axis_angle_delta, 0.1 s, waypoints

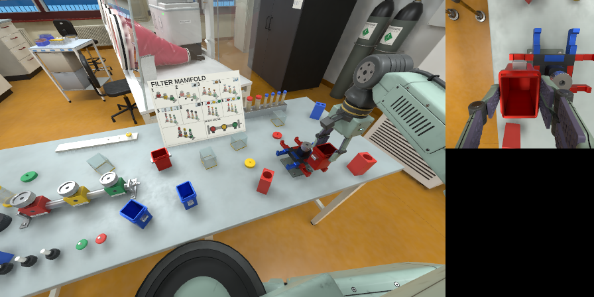R 475 -454 173, 1 -1 -100, 100 0 1, 52. Base. Head -17 46. Camera 233 -24 549, 67 -20 -72, -29 -96 0

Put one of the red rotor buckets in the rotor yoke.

position: 0.0 0.1 -1.8; gripper: 4.3
base: 0.0 0.0 0.0
head: 0.1 0.0
